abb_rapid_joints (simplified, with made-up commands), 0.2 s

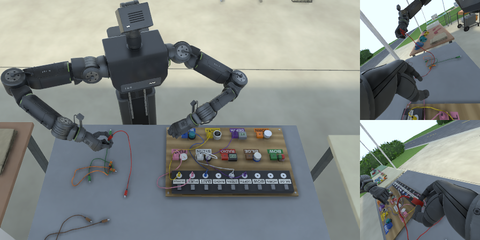R joints 7 97 -16 129 141 -33 22, 383 -192 334, -29 84 -47, 95 21 -22, 3, tips 14 27 90, 16 48 91, 6 38 53, -9 36 47, -18 35 43. L joints 46 56 -52 124 102 -64 -23, 362 91 236, -22 -20 -95, -15 97 -17, 15, tips 13 -20 104, 13 -58 105, 5 -37 63, -9 -34 55, -18 -33 50. Torso joints 812. Base. Camera 1162 -169 1436, -57 21 -79, 31 95 3
T_ROB_R: MoveAbsJ [7.5,97.1,-16.4,129.0,140.6,-33.0,21.6], v10, fine, tool0;
T_ROB_R: g_MoveTo 2.7;
T_ROB_R: Set_thumb [14.2,27.3,90.1];
T_ROB_R: Set_index [15.6,47.5,91.0];
T_ROB_R: Set_middle [5.7,37.7,52.7];
T_ROB_R: Set_ring [-8.9,35.9,47.2];
T_ROB_R: Set_little [-18.3,34.8,42.6];
T_ROB_L: MoveAbsJ [46.2,55.6,-51.7,123.9,101.8,-64.4,-23.2], v10, fine, tool0;
T_ROB_L: g_MoveTo 15.0;
T_ROB_L: Set_thumb [12.9,-19.9,104.4];
T_ROB_L: Set_index [12.7,-58.5,105.4];
T_ROB_L: Set_middle [5.2,-36.6,62.5];
T_ROB_L: Set_ring [-8.5,-33.7,55.2];
T_ROB_L: Set_little [-18.1,-33.1,49.9];
Set_torso [811.9];
Set_base [0.0,0.0,0.0];

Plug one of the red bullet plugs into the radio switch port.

T_ROB_R: MoveAbsJ [4.0,81.4,-19.0,129.6,120.8,-39.8,47.9], v400, fine, tool0;
T_ROB_R: g_MoveTo 0.0;
T_ROB_R: Set_thumb [14.7,33.8,87.3];
T_ROB_R: Set_index [16.9,41.1,87.4];
T_ROB_R: Set_ring [-9.1,36.2,47.1];
T_ROB_R: Set_little [-17.9,34.8,42.6];
T_ROB_L: MoveAbsJ [48.8,43.4,-55.4,119.6,97.2,-60.8,-3.3], v300, fine, tool0;
T_ROB_L: Set_thumb [12.9,-19.3,104.3];
T_ROB_L: Set_index [12.3,-58.9,104.8];
T_ROB_L: Set_middle [5.1,-36.5,62.4];
T_ROB_L: Set_ring [-8.7,-33.5,54.5];
T_ROB_L: Set_little [-17.6,-33.2,49.2];
